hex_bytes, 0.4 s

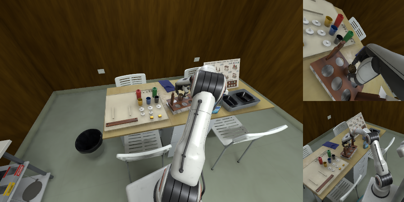R 256 674 790, 9 99 6, -67 2 74, 23, tips 21 36 177, 22 97 178, 9 64 89, -14 61 79, -31 59 72. Base. Head -24 43. Camera 794, 0 69 72, 100 0 0

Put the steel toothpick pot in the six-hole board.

7A27FF91880395B7F7F18800800800800800800800800800800800800800800800800800800800800
